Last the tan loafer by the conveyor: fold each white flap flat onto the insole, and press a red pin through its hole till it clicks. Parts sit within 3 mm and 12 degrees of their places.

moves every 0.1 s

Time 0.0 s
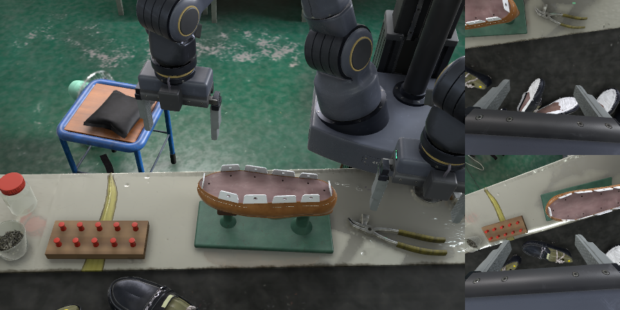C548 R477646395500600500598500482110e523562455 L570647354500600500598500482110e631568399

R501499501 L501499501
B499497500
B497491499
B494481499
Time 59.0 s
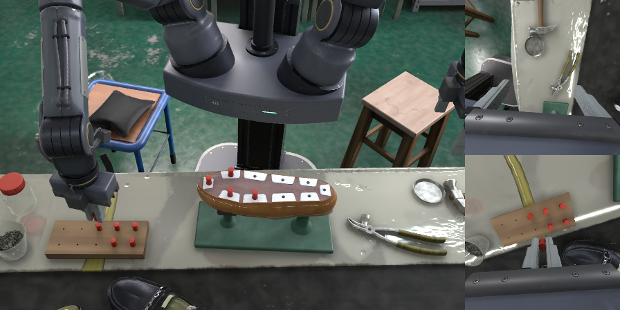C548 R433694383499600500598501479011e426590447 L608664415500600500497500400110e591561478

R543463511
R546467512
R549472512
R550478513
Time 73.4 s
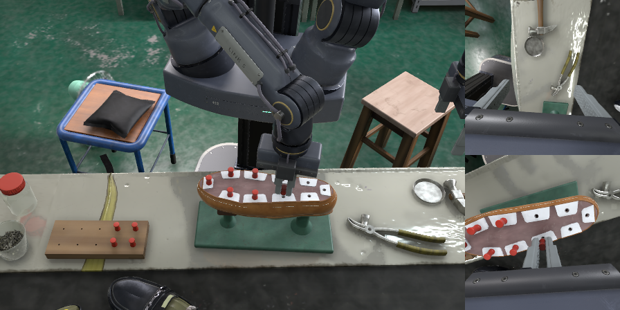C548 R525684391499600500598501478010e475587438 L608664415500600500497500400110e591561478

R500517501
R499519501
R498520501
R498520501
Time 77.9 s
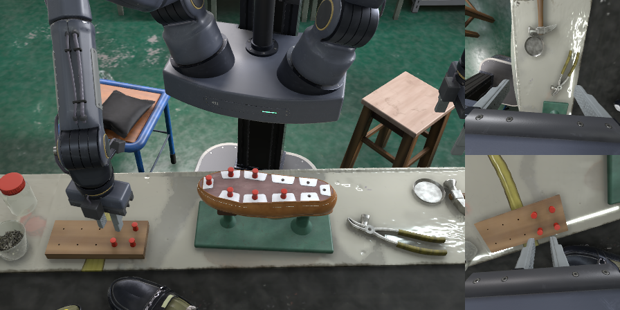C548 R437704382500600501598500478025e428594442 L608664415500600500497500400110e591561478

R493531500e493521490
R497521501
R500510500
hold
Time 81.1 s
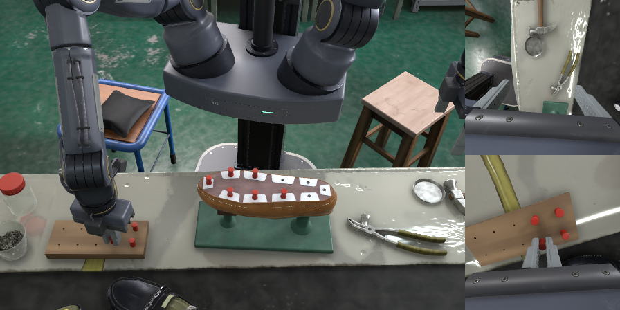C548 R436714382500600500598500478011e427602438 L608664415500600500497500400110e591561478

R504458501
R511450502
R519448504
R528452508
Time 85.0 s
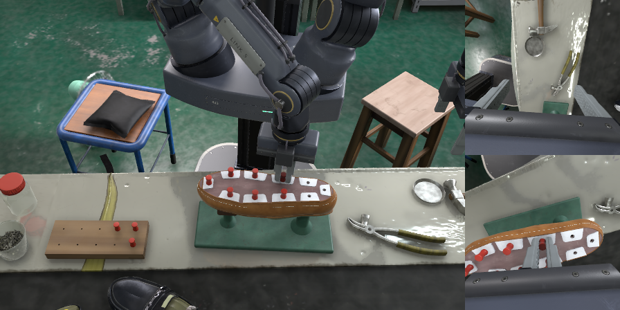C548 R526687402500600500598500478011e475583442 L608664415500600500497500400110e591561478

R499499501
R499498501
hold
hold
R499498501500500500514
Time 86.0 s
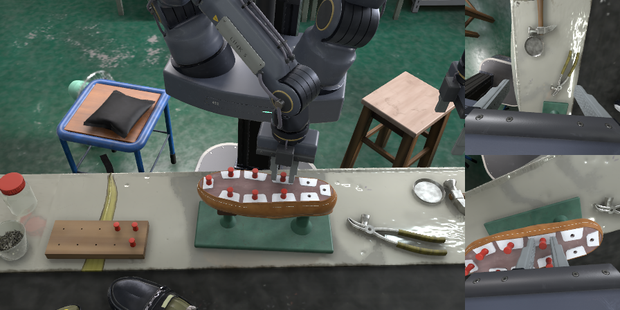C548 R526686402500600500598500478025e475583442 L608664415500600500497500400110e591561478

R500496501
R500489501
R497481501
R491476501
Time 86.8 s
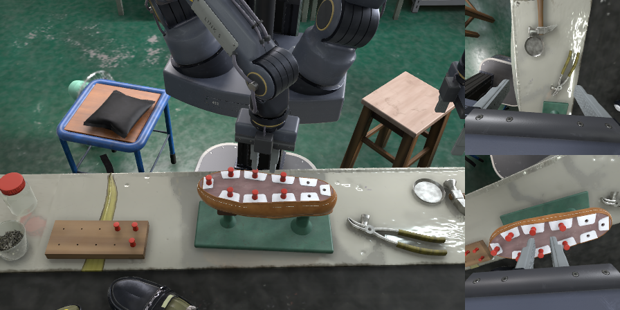C548 R513677401500600500598500478025e465577447 L608664415500600500497500400110e591561478

R442499495e463496509
R441499496e465497510
R441500495
R440502496
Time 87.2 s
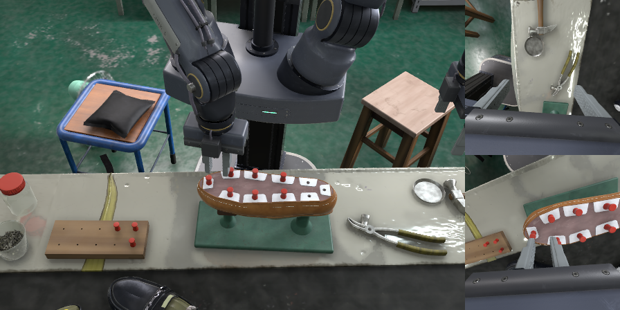C548 R489677398500600500598500478025e450576451 L608664415500600500497500400110e591561478

R440502495
R443504496
R443508495
R443514495
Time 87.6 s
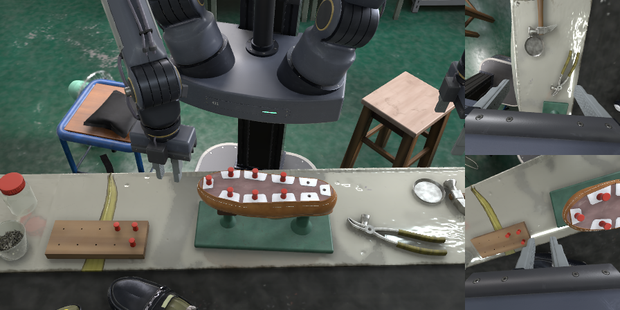C548 R466679395500600500598500478025e439576454 L608664415500600500497500400110e591561478

R447521496
R452529497
R457536497
R462542497
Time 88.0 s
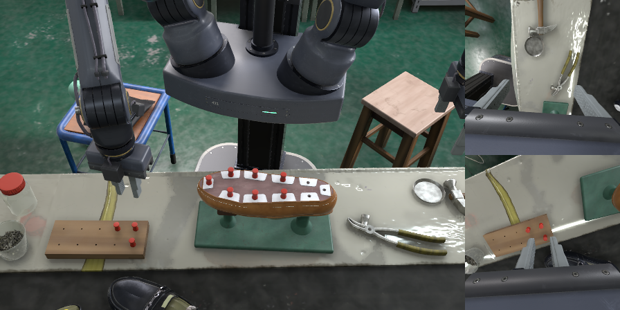C548 R446690393500600500598500478025e431582452 L608664415500600500497500400110e591561478

R470544498
R480544499e487527483
R490536499
R496527500
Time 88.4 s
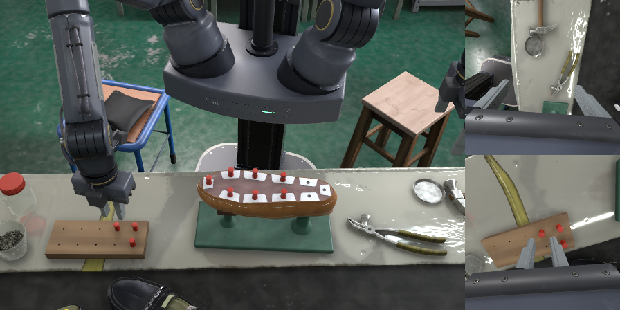C548 R436708392500600500598500478025e426593445 L608664415500600500497500400110e591561478

R499515501
hold
R500500501
hold
hold
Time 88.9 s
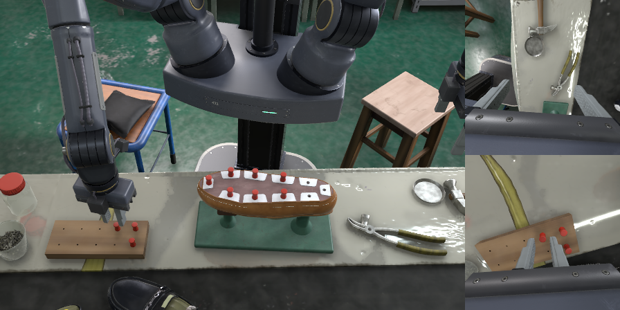C548 R436712392500600500598500478025e426595443 L608664415500600500497500400110e591561478

R500502500
R500506500
R500512501
R500515501
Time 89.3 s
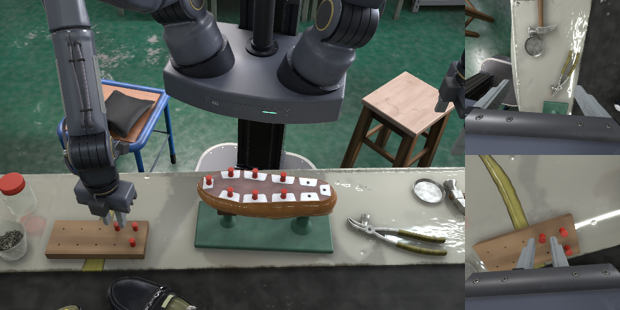C548 R436714391500600500598500478025e426596442 L608664415500600500497500400110e591561478

R500513501
R500509500
hold
hold
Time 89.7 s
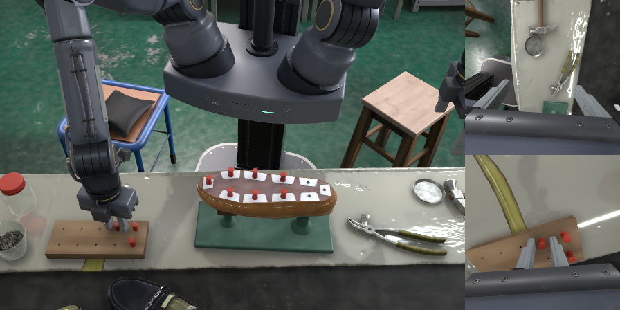C548 R436718391500600500598500478025e426599440 L608664415500600500497500400110e591561478

hold
R500499501500500500475
hold
hold
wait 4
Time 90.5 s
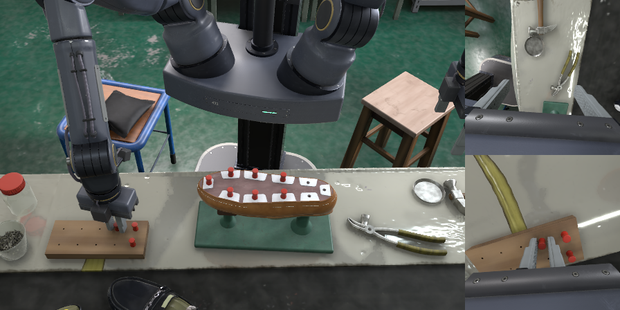C548 R436718391500600500598500478012e426599440 L608664415500600500497500400110e591561478

hold
hold
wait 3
R500493501
R500484501
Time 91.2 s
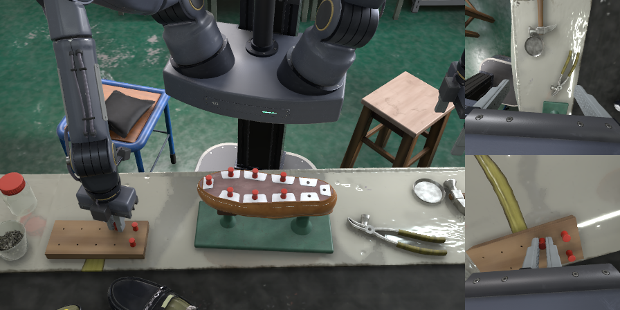C548 R436717391500600500598500478011e426599441 L608664415500600500497500400110e591561478

R501469501
R503458501
R510451501
R518449501
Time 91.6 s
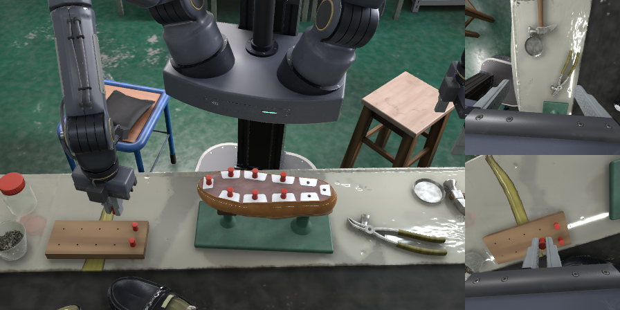C548 R439700392500600500598500478011e427589447 L608664415500600500497500400110e591561478

R527450500
R534453500
R541459501e516482510
R547463500e517486506
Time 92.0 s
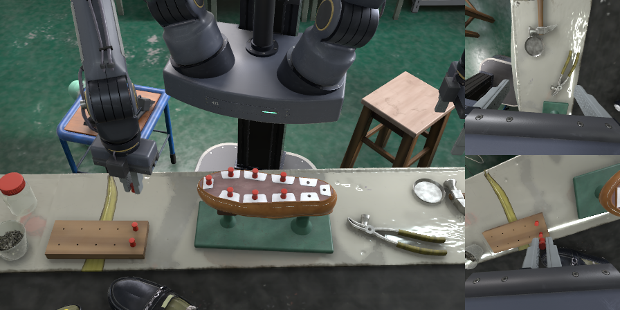C548 R453682392500600500598500478011e433580453 L608664415500600500497500400110e591561478

R552473500
R556481499
R558489500
R559493500
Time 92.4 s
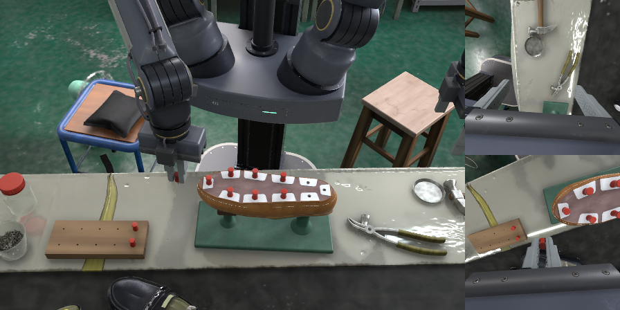C548 R476675392500600500598501478011e443577452 L608664415500600500497500400110e591561478

R558496499
R560497499
R560499500
R559500500
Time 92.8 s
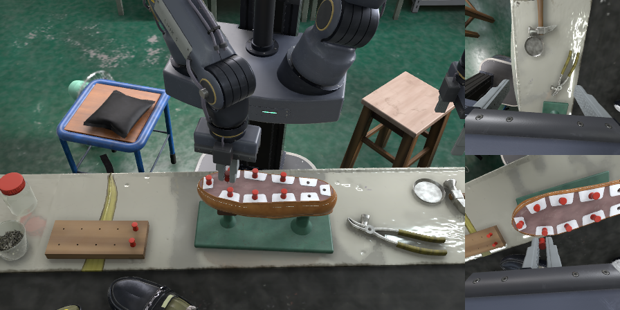C548 R501674392499600500598501478011e456578447 L608664415500600500497500400110e591561478

R558499500
R558499500e535512487
R559499500e536514487
R557501499
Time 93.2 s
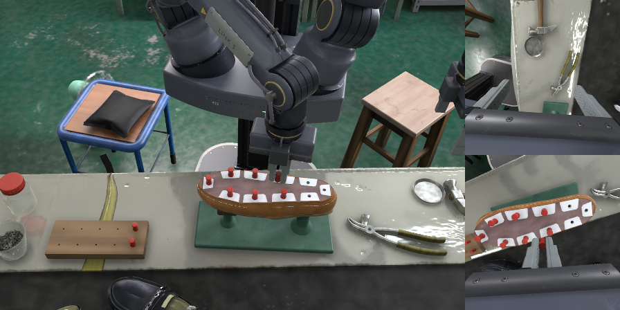C548 R525674392500600500598501478011e471583442 L608664415500600500497500400110e591561478

R548505500
R536510500
R522514500
R510515500
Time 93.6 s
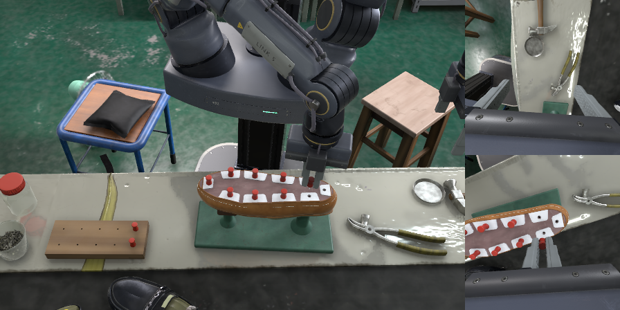C548 R538678392499600500598501478011e483589439 L608664415500600500497500400110e591561478

R502509501
hold
R499499501
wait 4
R498499501
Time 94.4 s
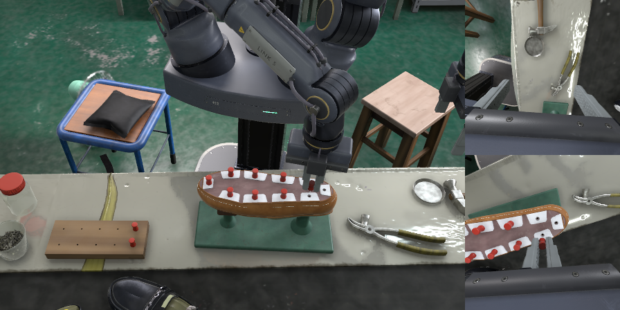C548 R539680392500600500598500478011e484590438 L608664415500600500497500400110e591561478

hold
hold
hold
R500503502
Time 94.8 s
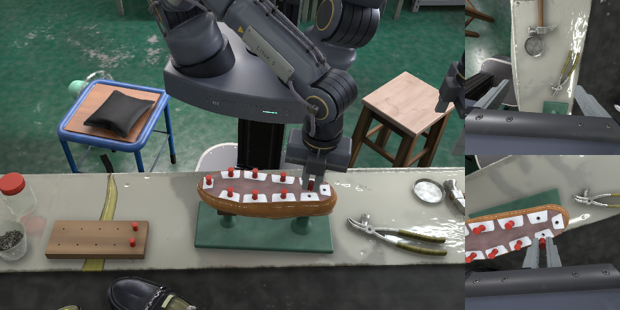C548 R538680392500600500598500478011e484590438 L608664415500600500497500400110e591561478

R501507502
R501510501
R500511501
R499514501
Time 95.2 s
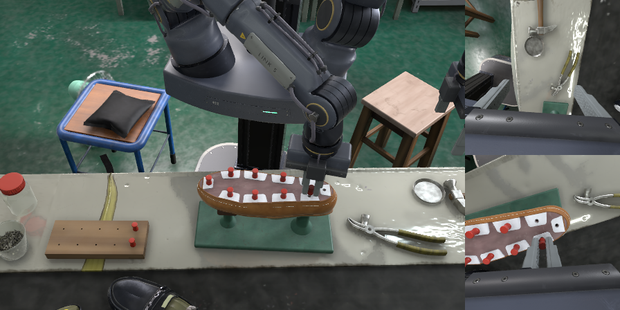C548 R539684392500600500598500478011e485591437 L608664415500600500497500400110e591561478

R499516501
R499519501
R499520501
R499520501
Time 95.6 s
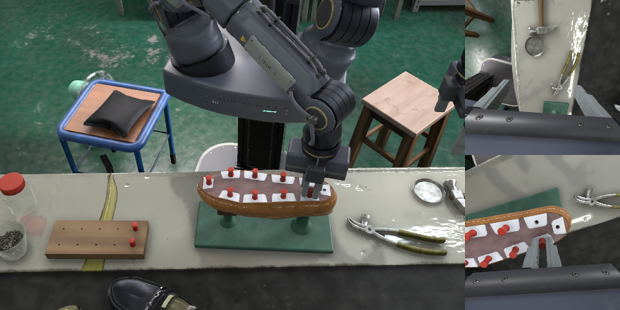C548 R539686392500600500598500478011e486592436 L608664416500600500497500400110e591561477

hold
hold
R499512502
R499508502
R499503502
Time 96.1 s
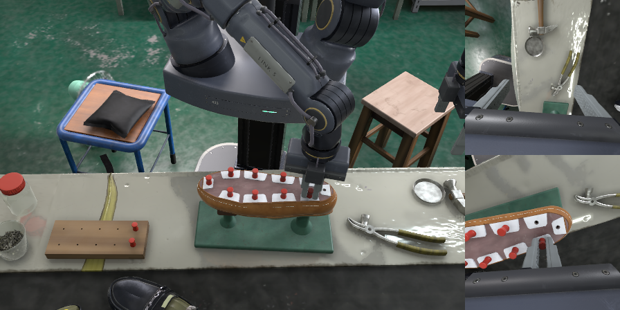C548 R539686392500600500598500478011e485592437 L608664415500600500497500400110e591561478

R499499502
hold
R500498502
hold
hold
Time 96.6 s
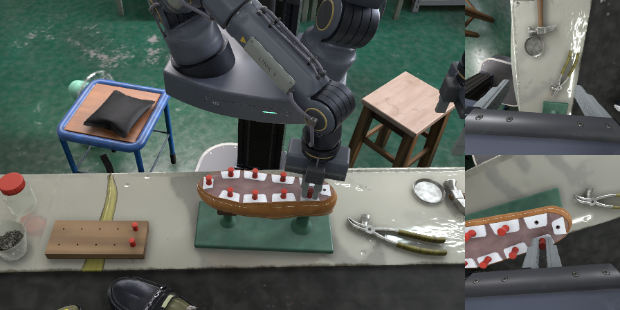C548 R539686392500600500598500478011e485592437 L608664415500600500497500400110e591561478

R500498502500500500514
hold
hold
hold
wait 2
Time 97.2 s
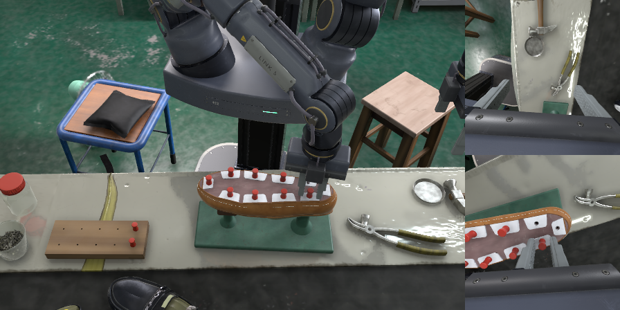C548 R539686392500600500598500478025e485592437 L608664415500600500497500400110e591561478

R499498500
R499492500
R498485501
R493477501
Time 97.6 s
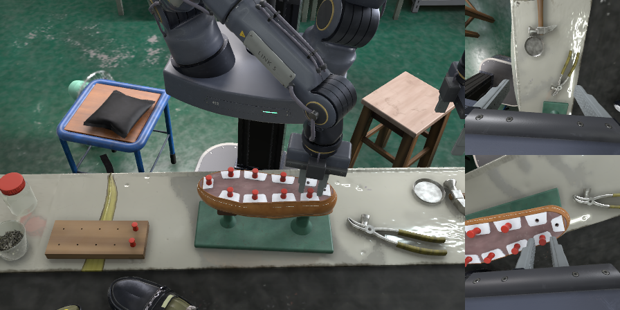C548 R539682392500600500598500478025e485591438 L608664415500600500497500400110e591561478

R484476500
R468482498
R454492497e466489504
R443498496e460490504
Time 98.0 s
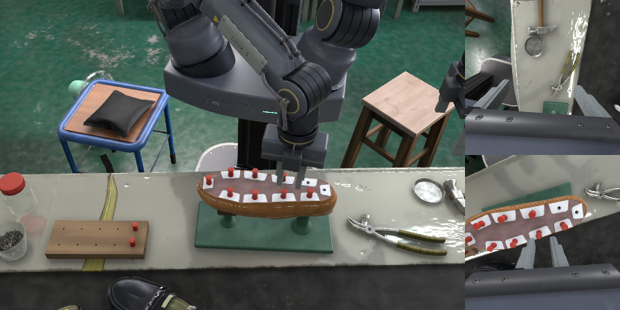C548 R525676390500600500598500478025e476585440 L608664415500600500497500400110e591561478

R441499495e461491505
R439499496e462491507
R439500496e464493508
R438500496e465495509
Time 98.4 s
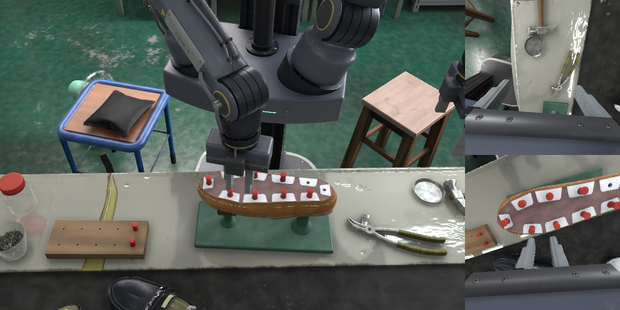C548 R500676387500600500598500478025e460581442 L608664415500600500497500400110e591561478

R439500496e467497510
R439500496e468499510
R439502495e470501508
R441507496e472504506
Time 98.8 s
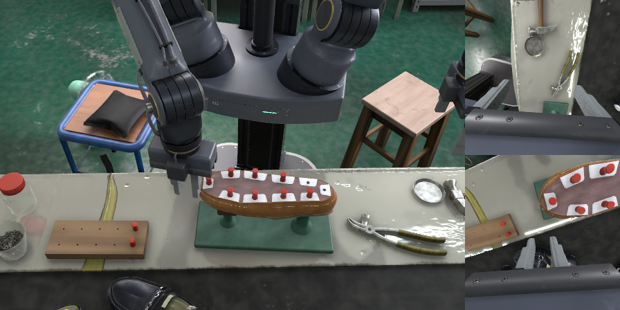C548 R475677385500600500598500478025e446581446 L608664415500600500497500400110e591561478

R442512496e473507504
R447523497
R452534496
R462543497
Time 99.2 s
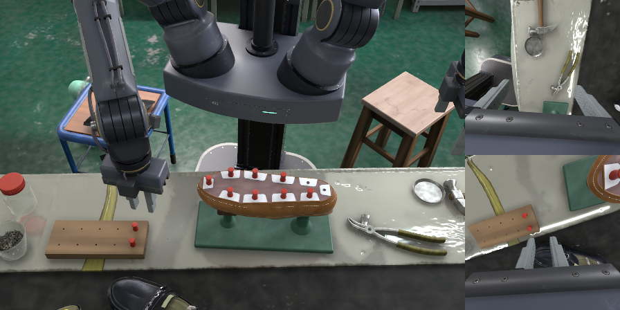C548 R455688382500600500598500478025e436585446 L608664415500600500497500400110e591561478

R469547498
R478548499
R486544500
R493534500
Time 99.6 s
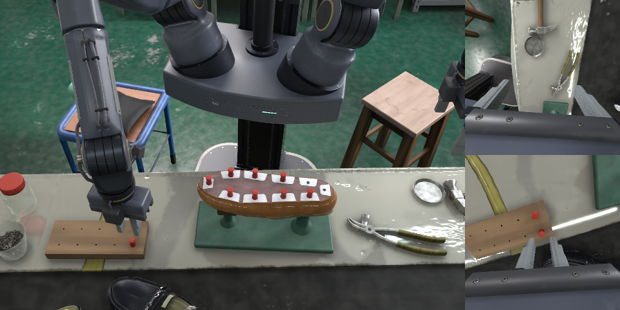C548 R446707382500600501598500478025e432596439 L608664415500600500497500400110e591561478

R497522500
R500510500
R500504501
hold
R500499501
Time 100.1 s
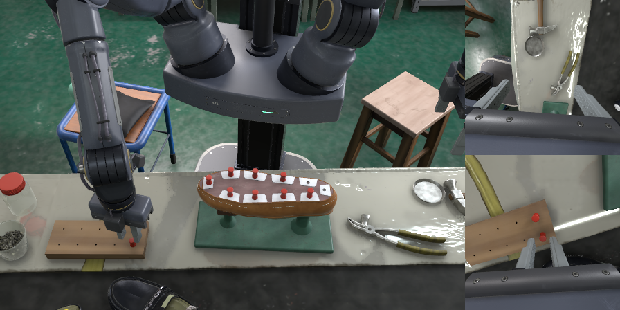C548 R446712381500600500598500478025e432599437 L608664415500600500497500400110e591561478

hold
hold
hold
R501499500
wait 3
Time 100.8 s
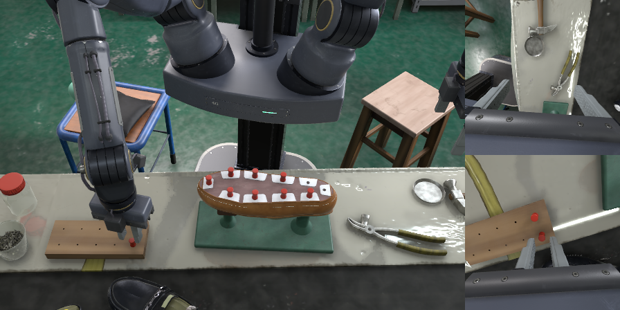C548 R446711381500600500598500478025e432599437 L608664415500600500497500400110e591561478

R500502502
R500506502
R499512502
R499515501
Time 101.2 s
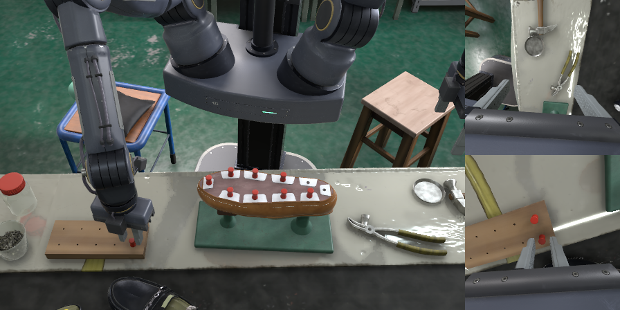C548 R446715382500600500598500478025e432601436 L608664415500600500497500400110e591561478

R499514501
R499509501
R500504502
hold
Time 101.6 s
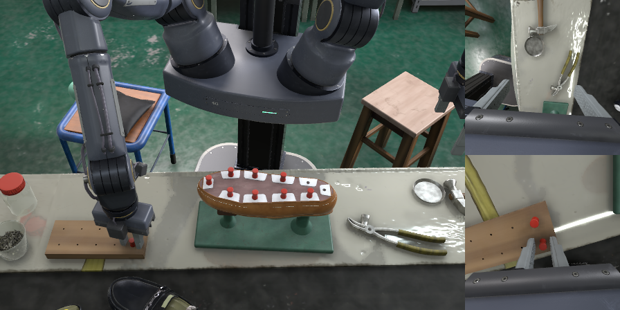C548 R446718382500600500598500478025e432603434 L608664415500600500497500400110e591561478

R500499501
R500499500500500500475
hold
R500500501
hold
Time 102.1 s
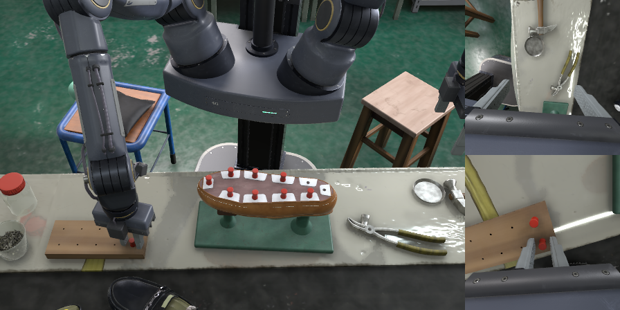C548 R446718382500600500598500478025e432603434 L608664415500600500497500400110e591561478

hold
R500499501
hold
hold
R500493501
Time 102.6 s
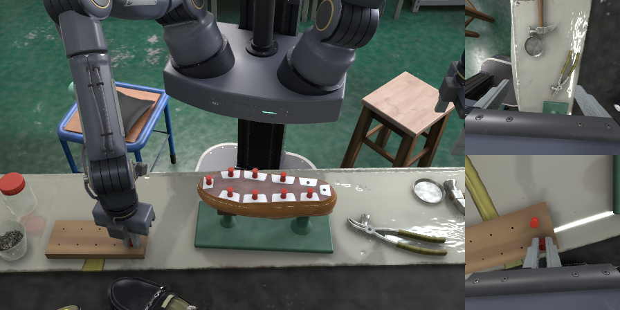C548 R446718382500600500598500478010e432603434 L608664415500600500497500400110e591561478

R500484501
R501471501
R503460501e498478515
R507453501
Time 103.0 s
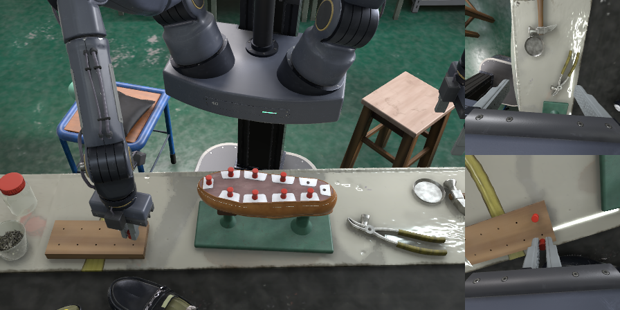C548 R447708382500600500598500478010e432597438 L608664415500600500497500400110e591561478

R512451503
R520451505500500500500
R528452506
R535456507
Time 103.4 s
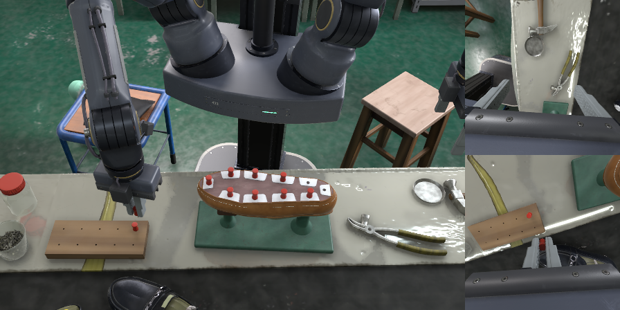C548 R454688383500600500598500478010e435586446 L608664415500600500497500400110e591561478

R541461508
R547471509
R551481510
R555488511
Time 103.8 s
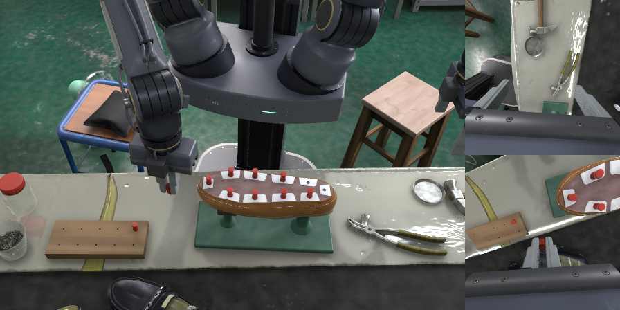C548 R473676387500600500598500478010e444579449 L608664415500600500497500400110e591561478

R555493511
R556497511e524500493
R556499511
R557499511
